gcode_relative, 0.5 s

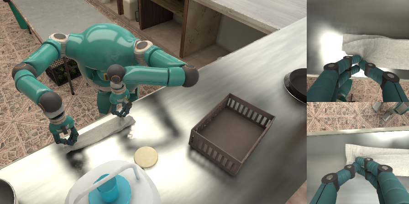R 590 2 39, 0 0 -100, -70 71 0, 0, tips 0 -3 145, 12 3 147, -12 4 147. L 404 181 39, -1 0 -100, 71 -70 -1, 0, tips 0 11 145, 12 -2 146, -12 -2 146. Camera 1064 426 816, -69 -11 -71, -15 99 0

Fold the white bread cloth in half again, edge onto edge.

T1 G91 G1 X-13.3 Y-2.9 Z0.1 A0.0 B-0.1 C-5.6 S0.0
T2 G91 G1 X27.3 Y32.6 Z9.7 A-0.3 B0.0 C-5.8 S0.2
